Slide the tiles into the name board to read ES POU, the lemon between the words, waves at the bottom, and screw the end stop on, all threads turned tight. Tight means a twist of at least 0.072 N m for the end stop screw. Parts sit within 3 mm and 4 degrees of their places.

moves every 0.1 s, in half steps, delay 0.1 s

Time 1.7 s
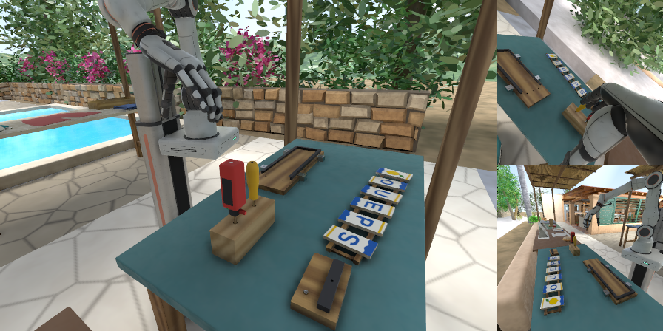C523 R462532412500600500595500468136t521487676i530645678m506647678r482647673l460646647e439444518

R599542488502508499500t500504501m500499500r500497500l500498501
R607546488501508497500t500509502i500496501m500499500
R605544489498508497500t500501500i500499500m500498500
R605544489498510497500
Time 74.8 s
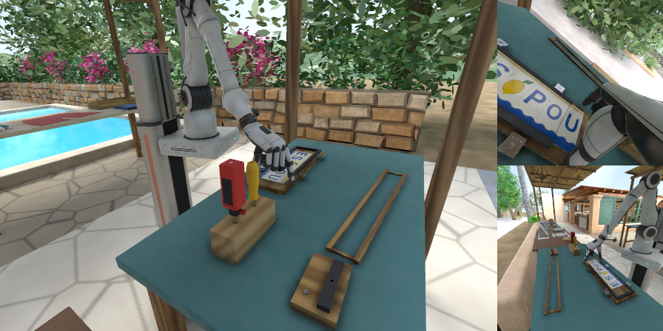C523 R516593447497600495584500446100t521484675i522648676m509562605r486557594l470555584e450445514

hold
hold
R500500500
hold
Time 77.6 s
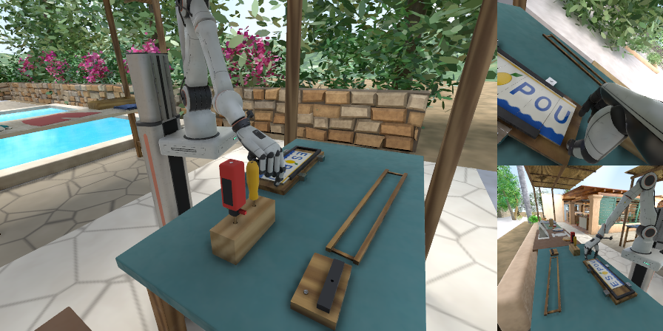C523 R511595440499600500584501446039t522525676i521608678m509562606r486557594l469555584e452447507

R505502511i500501500
R506502513
R508502516
R513502523
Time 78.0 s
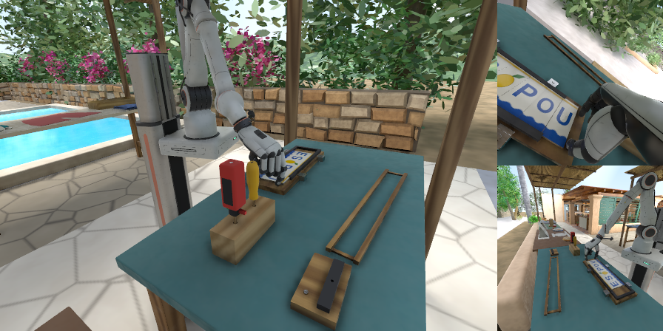C523 R512595442499600499584501445039t522525676i521608678m509562606r486557594l469555584e452447508

R516502528
R518502531
R521502532t502501501
R521502532i501500501
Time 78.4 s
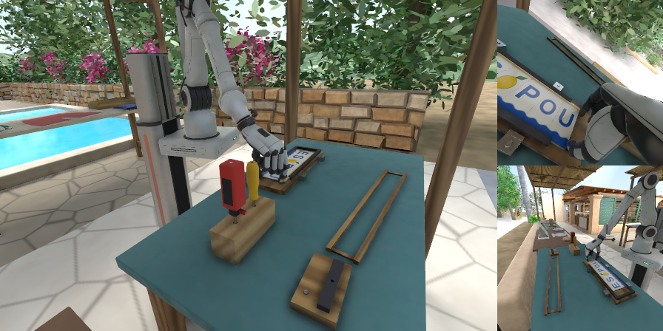C523 R515595447499600499584501445040t520524676i521608678m509562606r486557594l469555584e452446511

R519502533
R516502528t503501500
R511502521
R506504513
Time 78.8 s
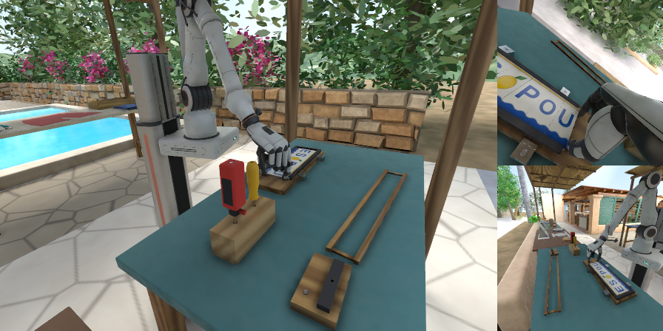C523 R519595453498600499584501445039t521524677i521608679m509562606r486557594l469555584e452446513

hold
Rt503501500
hold
R501500504t503500500i500501499
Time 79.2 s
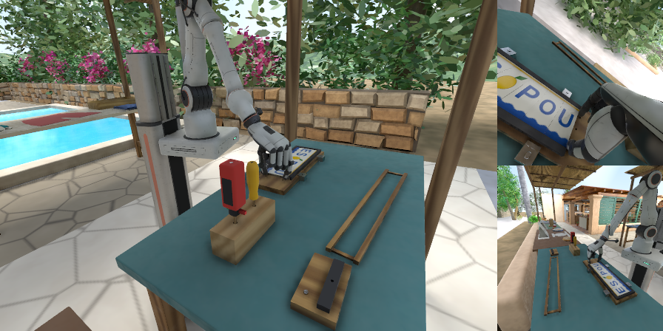C523 R520595454499600499584501446039t521524677i521608679m509562606r486557594l469555584e452446513

R497488499t503493500i500508499
R496474491t504486500i501515499
R504466469501504502500t502478499i500519499
R513466446501506502500t499481499i500517500
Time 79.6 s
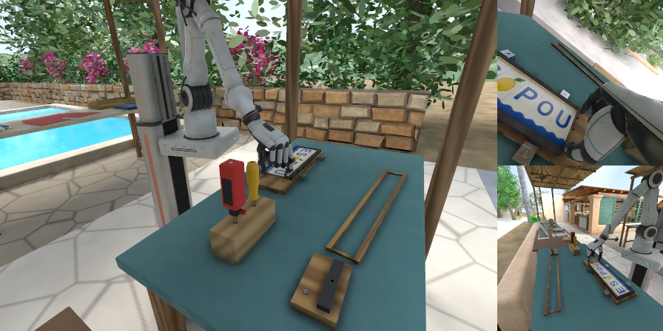C523 R520590451498600499583501445059t524512677i522622678m509562606r486557594l469555584e450445515

R519476423501508502500t497483500i499515501
R523486407501508502500t498486501i500515501
R526490397501510502500t499489500i500510500
R527492394498510501500
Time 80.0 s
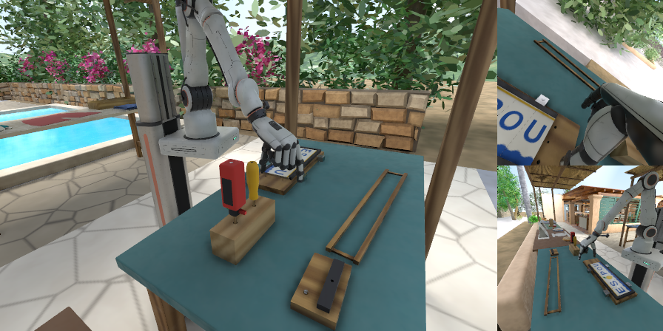C523 R525587431497600501580503440090t522491677i521643678m509562606r486557594l469555584e455448506

R528494393497512502500i500501500
R528494396498514501500
R527492392497518499500
R525490391497522499500
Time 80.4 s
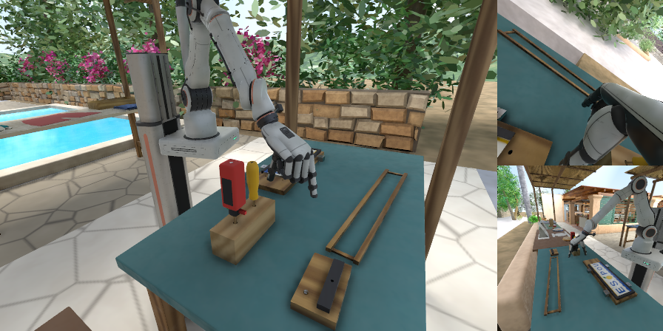C523 R530587408496600502573504432093t522489676i521644678m509562606r486557594l469555584e462454492

R523490397497524499500
R517492405496528498500
R513492410496532498500
R510490417496534498500
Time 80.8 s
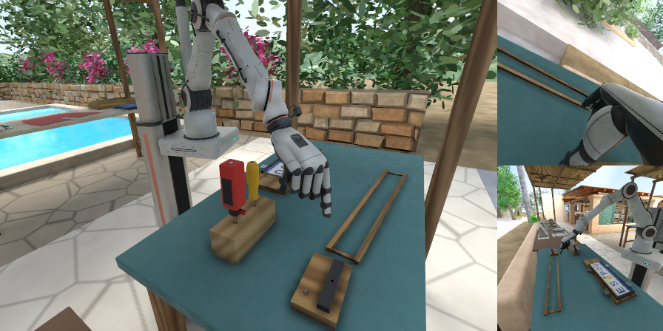C523 R534585386498600503558504419093t522489676i521644678m509562606r486557594l469555584e468462482

R507490419496536498500
R506490417496542498500
R503490417497548495500
R502486415495554496500
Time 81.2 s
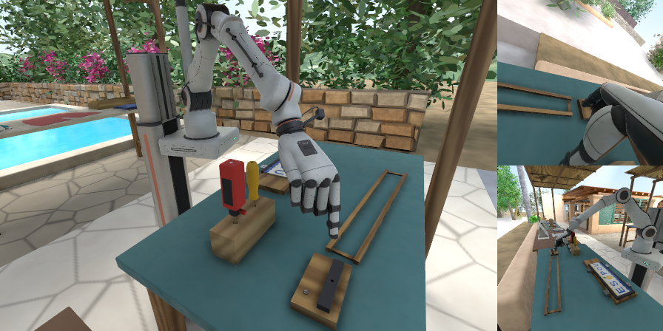C523 R536584368501600504531504405093t522489676i521644678m509562606r486557594l469555584e473470474

R499484407494564494500
R499484403494570494500
R497488414492564495500
R498490427493556497500
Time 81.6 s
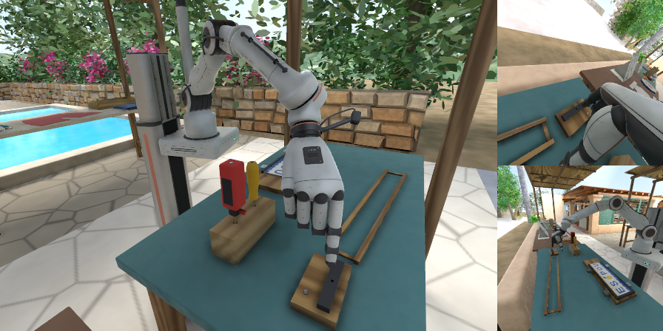C523 R536582348507600501483502401093t522489676i521644678m509562606r486557594l469555584e479484465

R500494441494548499500
R502498451494540499500
R503506465494532499500
R502514477496522501500
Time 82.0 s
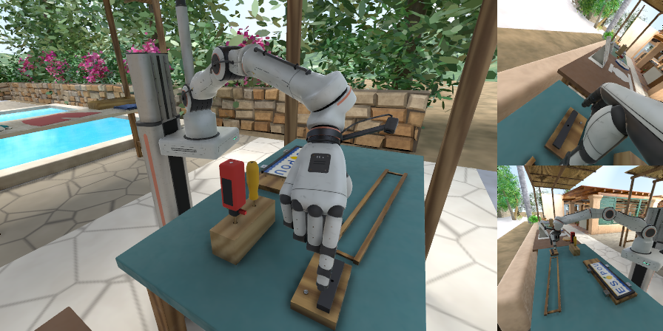C523 R535581336509599495453500412093t522489676i521644678m509562606r486557594l469555584e485504457

R501522487497512499500
R501514494
R500502500500502500500
hold
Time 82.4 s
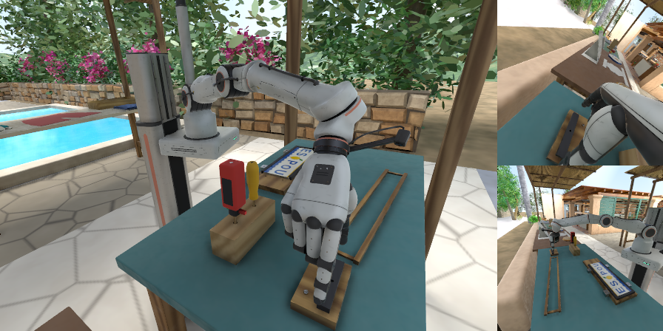C523 R535585333509599494448499415093t522489676i521644678m509562606r486557594l469555584e487513455

hold
hold
Rt500499500i500501500
Rt500498500i500503499
Rt500497500i500504499
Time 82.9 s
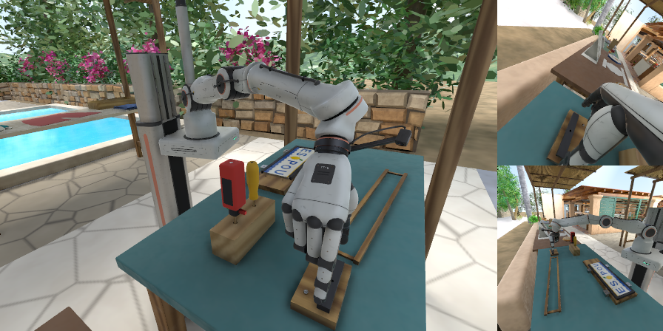C523 R536585333508599494448499415094t521487676i521643678m509562606r486557594l469555584e487514455

Rt500497499i500505498
hold
hold
hold
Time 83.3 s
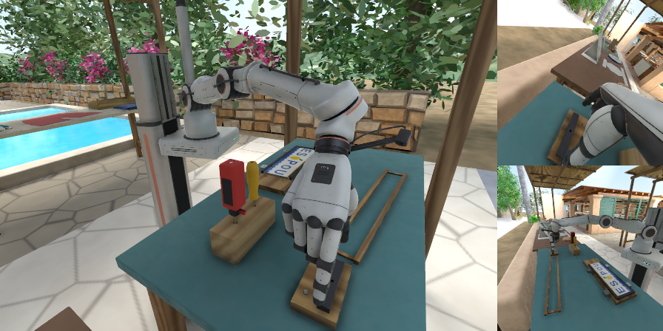C523 R536585333508599494448499415099t522485675i521648676m509562606r486557594l469555584e487514455

hold
R501522502498498501500t500505501i500495502
R506546501
R504552502
R500534500t500502501
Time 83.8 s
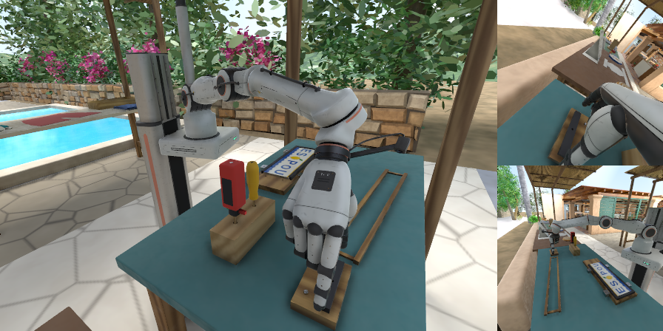C523 R537591333508600494449499414093t522489676i521644678m509562606r486557594l469555584e488518455

R498516501
hold
hold
hold
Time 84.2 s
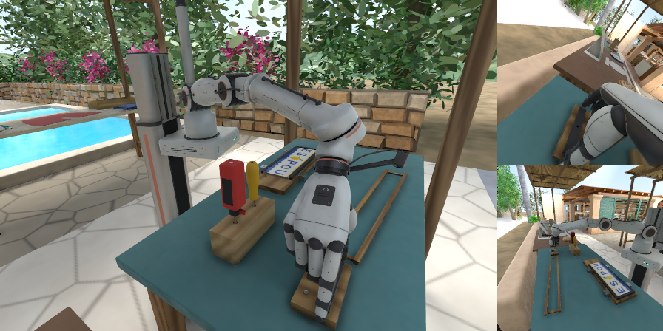C523 R537595333508599494449499414092t521490677i521643678m509562606r486557594l469555584e488519455

hold
hold
R498496504
hold
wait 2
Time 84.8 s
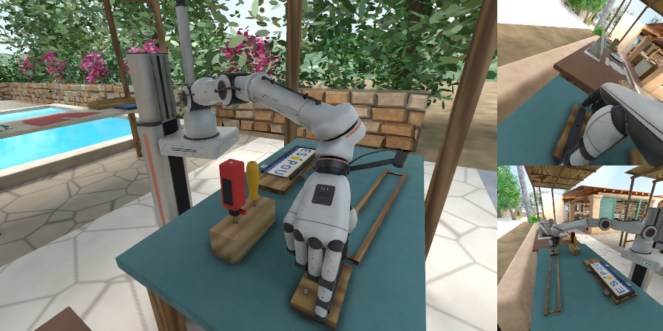C523 R537595333508599494449499414092t521490677i521643678m509562606r486557594l469555584e488518455

Rt500504500i500494500
Rt500510500i500489500
Rt500510500i500489500
Rt500501500i500501500
Rt500505502i500494502m500500498r500500498l501501499
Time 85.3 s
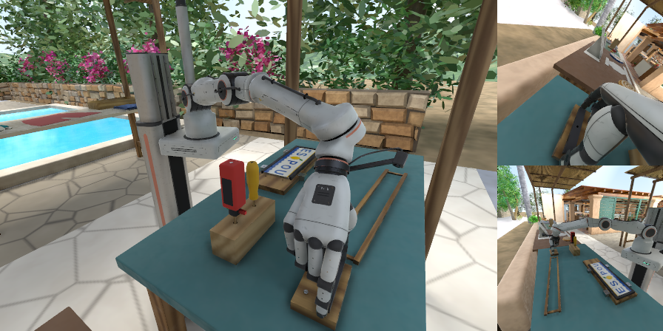C523 R536595333508599494449499414080t522497677i521635678m509562606r486557594l469555584e488518455

Rt500518503i501481503m500499495r500500496l501501497
Rt501531502i502468502r500500496l501501496
Rm500500495r500500496l501501496
R499490503t501530501i501470501m500500495r500500496l501501496
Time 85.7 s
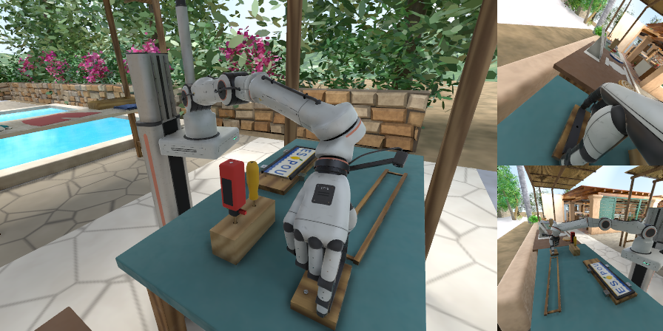C523 R536595333508599494449499414078t522498678i522633679m509561601r486557590l470556581e488518455

R499478503r500500496
R502462518499502498500m500500496r500501496l500501497
R503450546500508500500m500500496r499501496l500501497
R507450577501514502500
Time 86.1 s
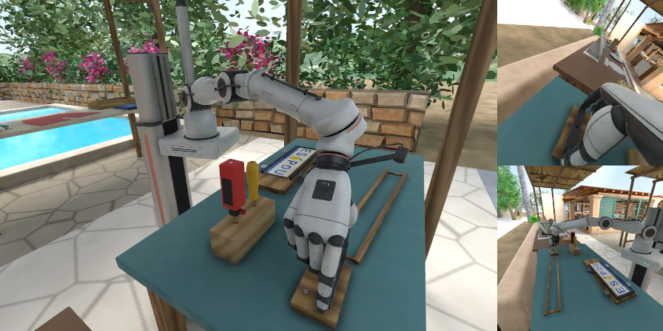C523 R537590335509599493448499415078t522499678i521633679m509562596r486558585l470557577e488509457

R511468601501520502500m500500496r499501496l500501497
R512484614502524503500
R513492618504524502500m500501497r500501497l500501497
R510496618504524502500m500502498r500502498
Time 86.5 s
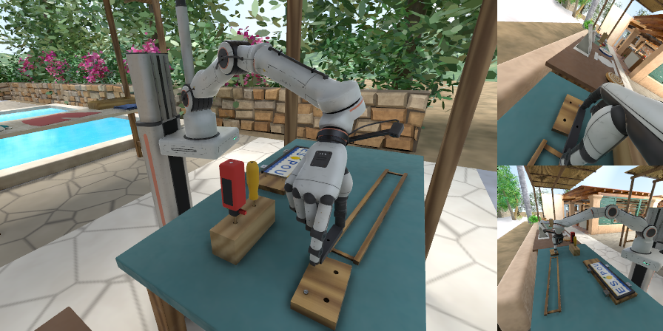C523 R540585356507599492435499424078t522499678i521633679m509562591r486559581l469559574e490490469

R505496618505526504500
R504498619505530504500
R500498617504534502500
R492498615504538502500
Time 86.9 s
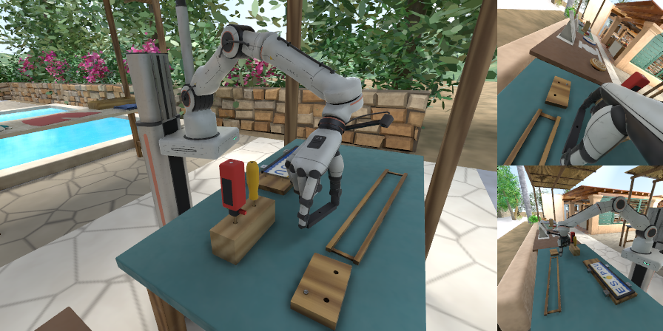C523 R541585381505600492421499438079t522499678i521633679m509564589r486560580l469559572e492480479

R485498617504542502500
R480498616504546502500
R474498615504550502500
R468498612503554501500
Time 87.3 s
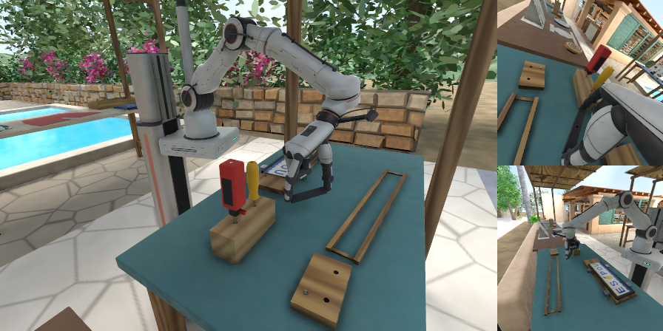C523 R538585406503600490406499466079t522499678i521633679m509564589r486560580l469559572e493475487

R462498611503558501500
R458498608504560502500
R457498609504562502500
R456502608502562503500
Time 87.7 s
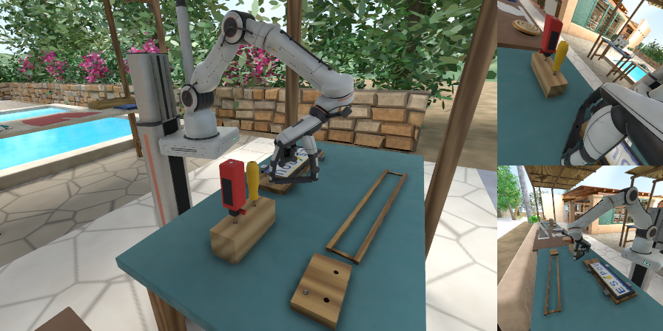C523 R529585429499599490400500509079t522499678i521633679m509564589r486560580l469559572e491470491

R456504605502562503500
R462516592504554502500
R472532566504538502500
R482532538504522502500
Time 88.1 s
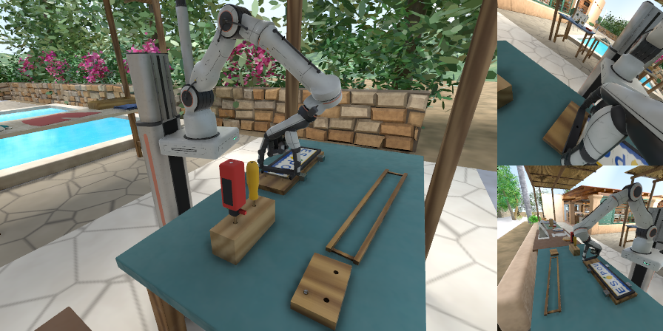C523 R521587449494599490412499548079t522499678i521633679m509564589r486560580l469559572e488466494

R493516514504510499500
hold
R498496501
hold
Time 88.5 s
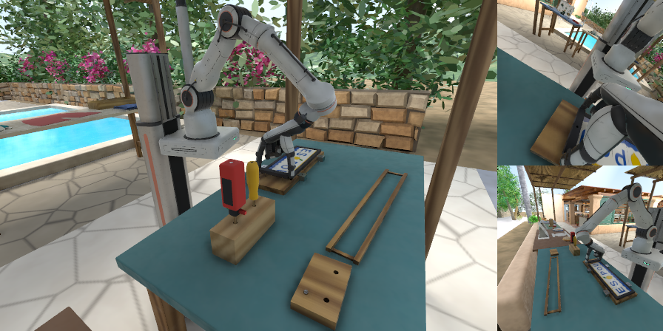C523 R519591452493599492416498554079t522499678i521633679m509564589r486560580l469559572e488467493

R498498501
R497502502498500501500
R497504502t499530501i502470501r500501499
R498504504
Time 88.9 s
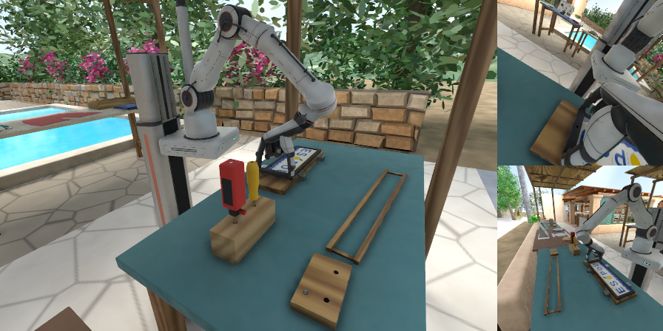C523 R519592453492599492416498554079t522499678i521633679m509564589r486560580l469559572e488467493

R499504503
R499504503
R500504500
R498504501t501529501
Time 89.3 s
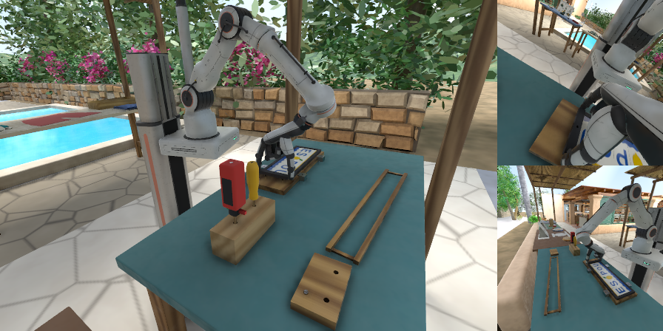C523 R519593453492599491416498554079t520499678i522633679m509564589r486561579l469559572e489468493

R498502501
hold
hold
hold
Rt502530501
R498498501
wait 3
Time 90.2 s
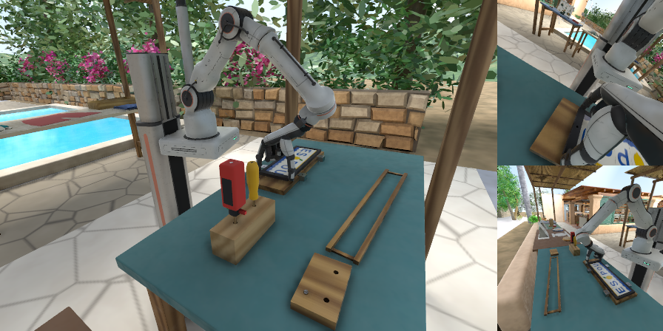C523 R520594453492599491416498554079t521498678i522633679m509564589r486561579l469559572e489468493

R498502501
R498506501
R498506501
R498502501
R498502501
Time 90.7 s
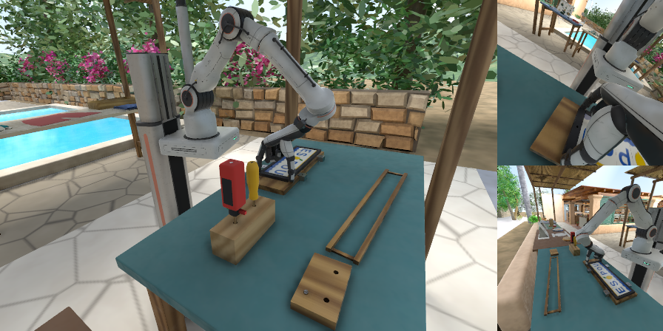C523 R520595453492599491416498554079t521498678i522633679m509564589r486561579l469559572e490468492

hold
hold
R498502501t501515502i500485502
Rt499500500i500499500
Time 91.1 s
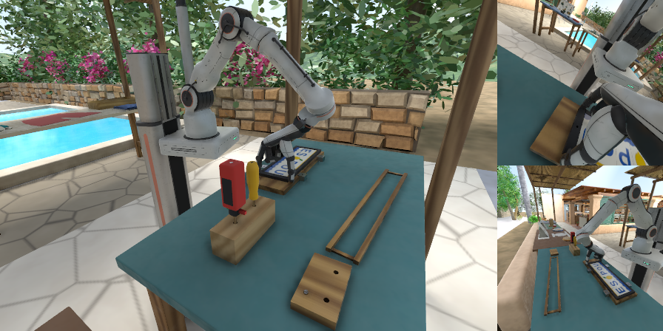C523 R520595453493599491416499554079t522498678i522633679m509564589r486561579l469559572e490468492

Rt500499500i500501500
Rt500499500i500502500
Rt500499500i500502500
Rt500498500i500502500
Rt499490498i500509498m500499506r500498505l501498505
Rt500488498i500510498m500498510l500498504
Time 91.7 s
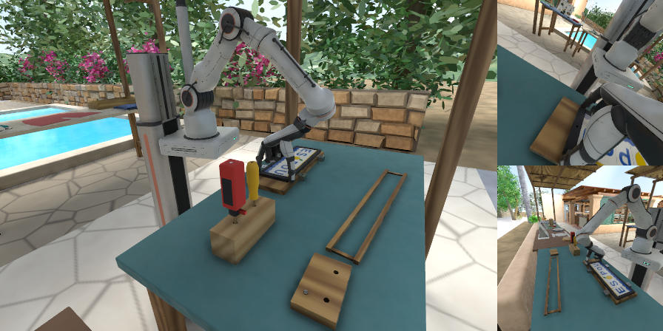C523 R520595453492599491416498554084t522495677i522637679m509564589r486561579l469559572e490468492

Rt500488497i500509498m500497511r500498510l501497508
Rt500493498m500500509r500498507l500499505
Rt500499500m500501506r500500505
R497498499t500502501i500501500m500501504r500500503l500500502
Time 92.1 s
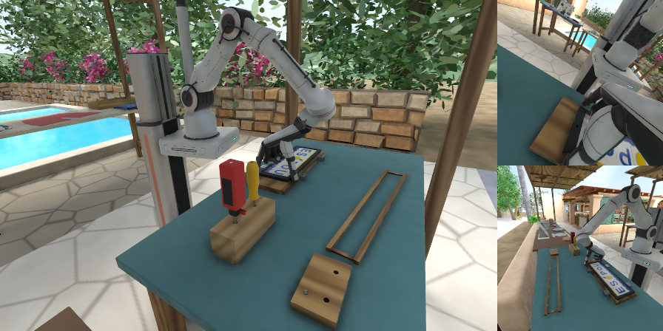C523 R520596453492599491416498554102t522482674i522648676m509561602r486558589l469556580e490469492

Rr500500503l501500502
Rl501500502
Rr500499502l501500502
R498496501l500500502
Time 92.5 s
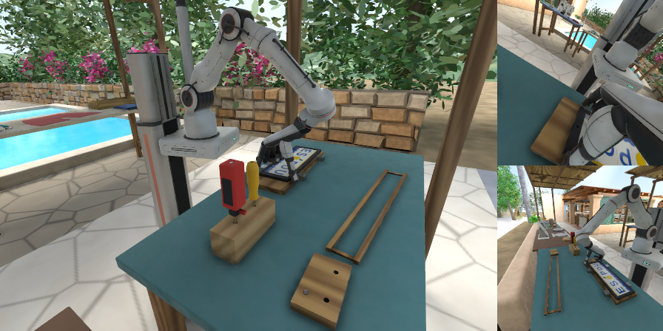C523 R519596453492599492416498554099t522484675i522646677m509562605r486557593l470556583e490469492

R498494501r500500501
R498490501l500499501
R498486501
R498480501
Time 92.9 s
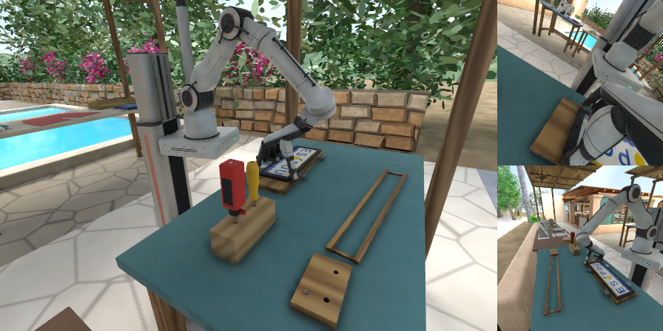C523 R520594453492599491416498554099t522484675i522646677m509562605r486557594l469555584e489468493

R498482501
hold
hold
hold
R506496477499486498500t500507501i500494501
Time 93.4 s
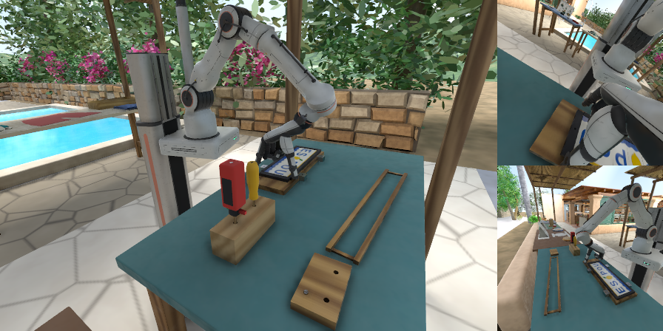C523 R520592453492599491416498554099t522484675i522646677m509562605r486557594l469555584e489467493

R516494451501472497500t500513501i500488501
R523494433502464499500t500514501i500489500
R526496423500460500500t500511501i500492499
R530494421500458500500t499509500i499493499
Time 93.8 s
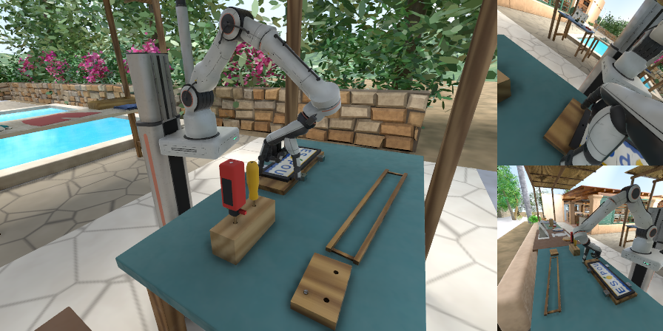C523 R524591442495600492406498535078t522498677i522633678m509562605r486557594l469555584e491471490

R529492419500458500500t500510500i500488500
R526492419499458498500t500510500i500488500
R526494419499456498500t500511500i500488500
R528494418499456498500t500510500i500488494
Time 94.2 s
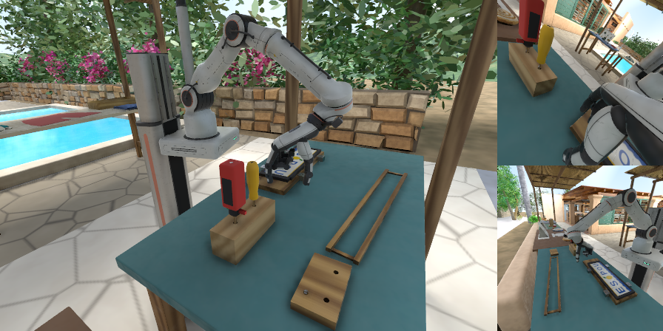C523 R530590424498600492400498504060t521510677i522620678m509562605r486557594l469555584e494475487

R526492419499456498500t500509499i500488488
R523492418499456498500t500508495i501488481
R524492415499456498500t500509488i502489484
R524492415499456498500t501510483i502490491
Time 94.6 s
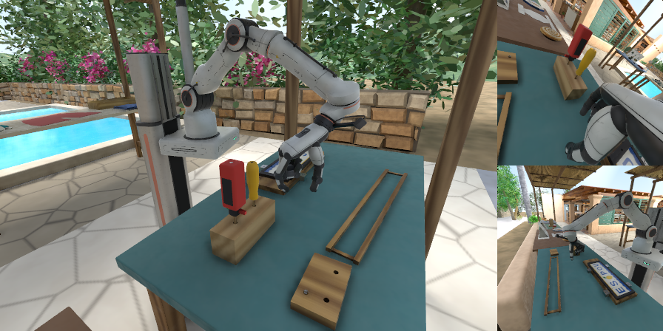C523 R536589406500600494404499472039t522522674i522603662m509562605r486557594l469555584e495479483

R520490418499456498500t500505489i501490497
R518490417499454498500t501505489i501489500
R515492416499454498500t502508494i501495500
R513490413499454498500t502511495i501495500
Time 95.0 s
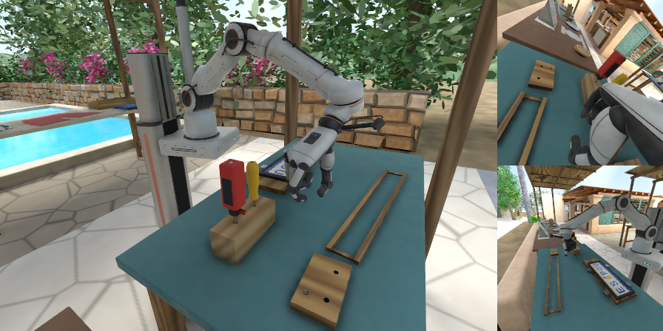C523 R540587388502600496419499442024t523531658i524590657m509562605r486557594l469555584e493482478

R511490414499454498500t501510499
R506492415499454498500
R504492414499454498500
R495490412497452499500t501502500
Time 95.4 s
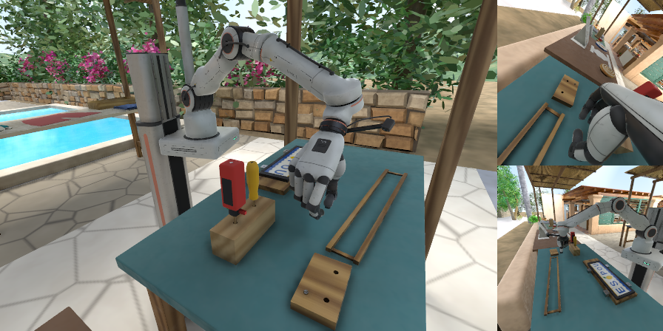C523 R542586370502600499443500418012t524542655i525587657m509562605r486557594l469555584e490486472

R488490415497454499500
R477488417499454498500t500502500
R466490422499456498500t500499499
R455490427496460498500t500502498i500496498m500500499r500500499l501501499
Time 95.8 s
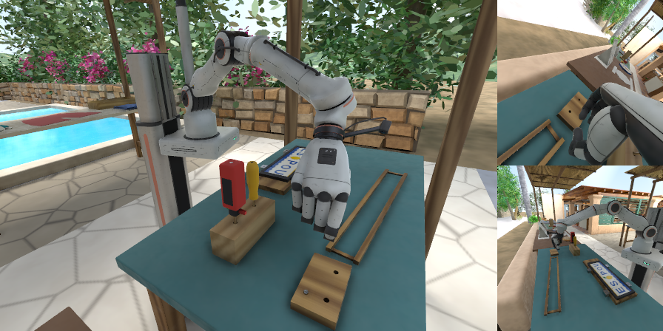C523 R539585352500600501475501403010t525544655i525587657m509562605r486557594l469555584e484489464

R450492430496460498500t500502500i499500500m500500501r499500500l501500500
R446494432499460498500t500503499i500498499m499500500
R447496434499464498500t500502501i500501501m500500501r500500501l500500501
R455504446498470497500t500501500
